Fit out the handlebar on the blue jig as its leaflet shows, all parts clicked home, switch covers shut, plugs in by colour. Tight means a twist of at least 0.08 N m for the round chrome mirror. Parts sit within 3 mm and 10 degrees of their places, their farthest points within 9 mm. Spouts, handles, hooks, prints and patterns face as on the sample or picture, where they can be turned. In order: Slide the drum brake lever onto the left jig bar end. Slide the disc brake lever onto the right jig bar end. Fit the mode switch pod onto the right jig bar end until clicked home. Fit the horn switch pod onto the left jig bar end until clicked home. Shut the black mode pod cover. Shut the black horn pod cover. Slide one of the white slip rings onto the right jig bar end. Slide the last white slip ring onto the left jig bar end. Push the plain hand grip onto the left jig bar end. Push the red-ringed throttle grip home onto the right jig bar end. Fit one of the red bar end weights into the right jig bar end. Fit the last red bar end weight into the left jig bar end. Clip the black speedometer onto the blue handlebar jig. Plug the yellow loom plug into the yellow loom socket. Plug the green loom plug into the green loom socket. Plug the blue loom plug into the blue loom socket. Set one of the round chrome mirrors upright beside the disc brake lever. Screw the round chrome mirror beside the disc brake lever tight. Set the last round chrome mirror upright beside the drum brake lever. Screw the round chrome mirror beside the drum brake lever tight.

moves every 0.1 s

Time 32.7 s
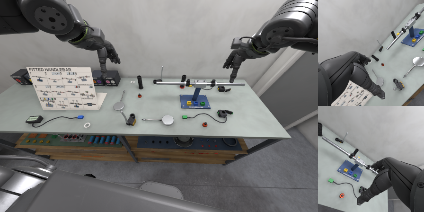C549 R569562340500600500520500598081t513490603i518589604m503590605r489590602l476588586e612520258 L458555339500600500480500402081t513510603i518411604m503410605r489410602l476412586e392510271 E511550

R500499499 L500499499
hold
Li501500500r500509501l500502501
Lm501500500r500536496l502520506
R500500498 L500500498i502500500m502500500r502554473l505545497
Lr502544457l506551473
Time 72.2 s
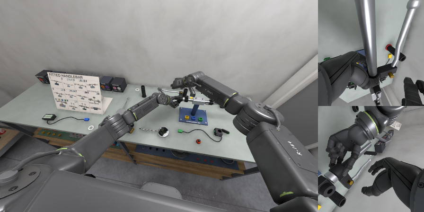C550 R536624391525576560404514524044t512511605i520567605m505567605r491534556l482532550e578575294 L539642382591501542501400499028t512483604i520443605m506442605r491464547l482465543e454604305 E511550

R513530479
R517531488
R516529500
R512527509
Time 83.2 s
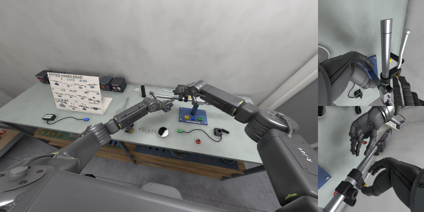C549 R539629383525575561404510527043t513511604i520566606m505567606r491533555l482533549e587578289 L524641373591501542509402483034t513484605i520438606m506437605r492466556l482467549e434610298 E511550

hold
Rt500501500
hold
hold
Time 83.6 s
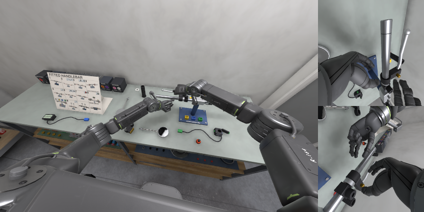C550 R539628382525575561404510527042t513512605i520566606m505567606r491534555l482533550e588578288 L525641373591501542509402483034t513484605i520438606m506437605r492466556l482467550e434610298 E511550

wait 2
R499499498
hold
L500498498
L500498498
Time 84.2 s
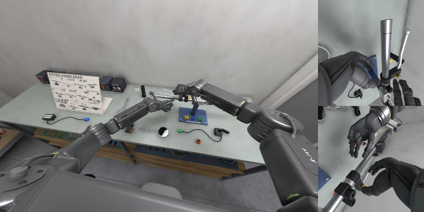C549 R538628382525575561404510527042t513512605i520566606m505567606r491534555l482533550e588578288 L525641373591501542509402483034t513484605i520438606m506437605r492466556l482467550e434610298 E511550

hold
hold
L494495494504502504500e496502497
L487489490508505508500e489503493
L481484485511507512500
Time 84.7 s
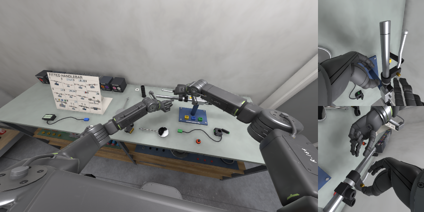C550 R538628382525575561404510527042t513512605i520566606m505567606r491534555l482533550e588578288 L523640372592503540512403480034t513484605i520438606m506437605r492466556l482467550e432611296 E511550

L477480482513508515500
L476479481515509516500
L476478481515509516500
L476478481515509516500
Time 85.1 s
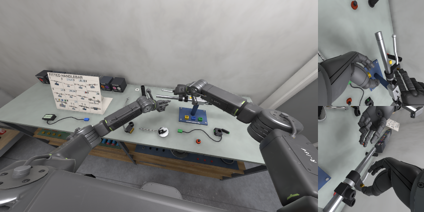C549 R538628382525575561404510527042t513512605i520566606m505567606r491534555l482533550e588578288 L515633366594513533526411462034t513484605i520438606m506437605r492466556l482467550e423609294 E511550

L476479480515510516500
L476479480515510516500
L476479480515510516500
L476478481515509516500
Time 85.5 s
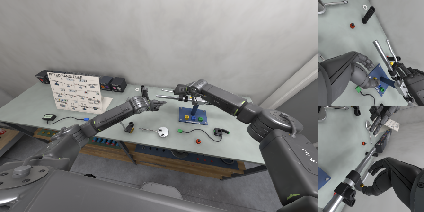C549 R538628382525575561404510527042t513512605i520566606m505567606r491534555l482533550e588578288 L507627360593526526536425444034t513484605i520438606m506437605r492466556l482467550e413604293 E511550

L477478480515509516500e473479497
L477478480515509516500
L477479480515509517500
L477479481514510517500
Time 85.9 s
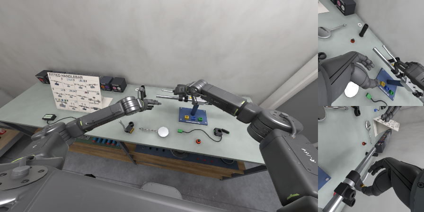C549 R538628382525575561404510527042t513512605i520566606m505567606r491534555l482533550e588578288 L499620354589539522542444429034t513484605i520438606m506437605r492466556l482467550e403597291 E511550

L477479482514510517500
L478479484514510516500
L478479486515509516500
L479479488515509516500
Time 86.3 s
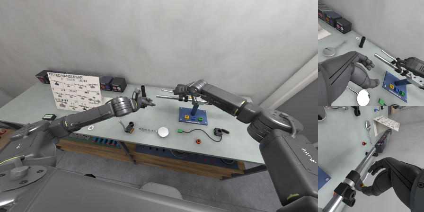C549 R539628382525575561404510527042t513512605i520566606m505567606r491534555l482533550e588578288 L491614348583552520542465416034t513484605i520438606m506437605r492466556l482467550e396590289 E511550

L479479489515509516500
L479479491515510516500
L479479493515509516500
L480479496515509516500
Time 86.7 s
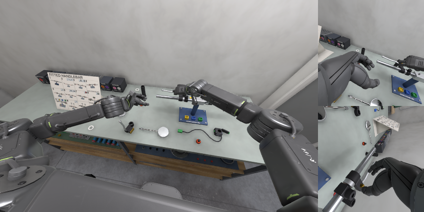C549 R539628382525575561404510527042t513512605i520566606m505567606r491534555l482533550e588578288 L483607346575563522537489408034t513484605i520438606m506437605r492466556l482467550e389582286 E511550

L480479497515509517500
L481479499514509517500
L480479500514509517500
L481479501515509516500
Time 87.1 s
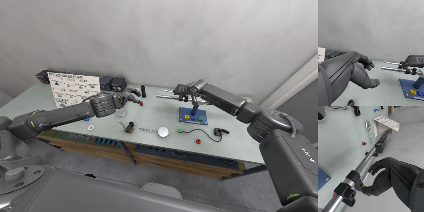C549 R539628382525575561404510527042t513512605i520566606m505567606r491534555l482533550e588578288 L476601346564572526527511404034t513484605i520438606m506437605r492466556l482467550e384575282 E511550

L481479502515510516500
L481479503515510516500
L481479503515509516500
L481480503515509516500
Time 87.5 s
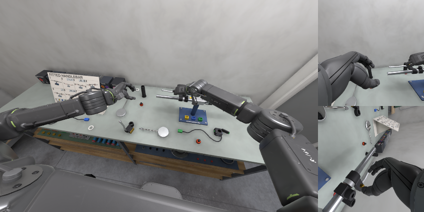C549 R539628382525575561404510527042t513512605i520566606m505567606r491534555l482533550e588578288 L469594348554578533512532406034t513484605i520438606m506437605r492466556l482467550e380567277 E511550

L481480503515509516500
L481480503515509516500
L481480503515509517500
L481480503515509517500
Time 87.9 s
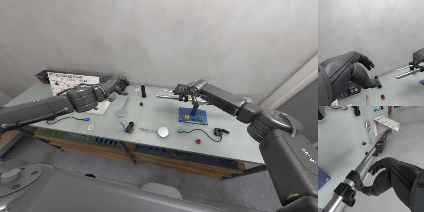C549 R539628382525575561404510527042t513512605i520566606m505567606r491534555l482533550e588578288 L462588350543580542495548413034t513484605i520438606m506437605r492466556l482467550e377560271 E511550

L481480503515509516500
L482480503515509516500
L482481503514509516500
L484484502512508514500
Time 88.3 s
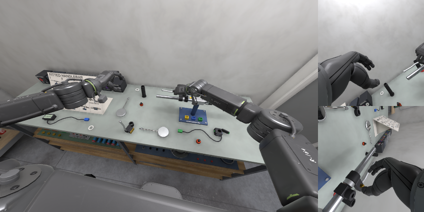C549 R539628382525575561404510527042t513512605i520566606m505567606r491534555l482533550e588578288 L455581352533579552476560424034t513484605i520438606m506437605r492466556l482467550e375554265 E511550

L488487501510506511500
L493492500
L497495499503502503500
L500498499
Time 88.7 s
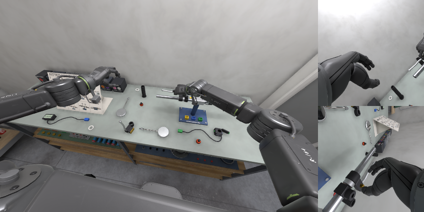C549 R539628382525575561404510527042t513512605i520566606m505567606r491534555l482533550e588578289 L452578353528577557466564431034t513484605i520438606m506437605r492466556l482467550e374551262 E511550

hold
hold
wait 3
L502500498
hold
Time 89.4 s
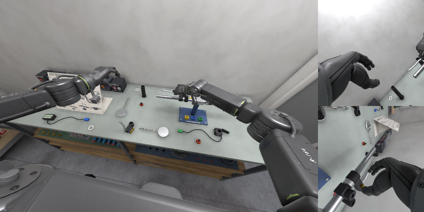C549 R539628382525575561404510527042t513512605i520566606m505567606r491534555l482533550e588578289 L452578353529577557466564431034t513484605i520438606m506437605r492466556l482467550e374551262 E511550

hold
hold
R496502485500494501500t500497500i500503500m500502500
R491505471500487501500t500492500i500508500m500508500
R487508457499481502500t500491500i500509500m500508500
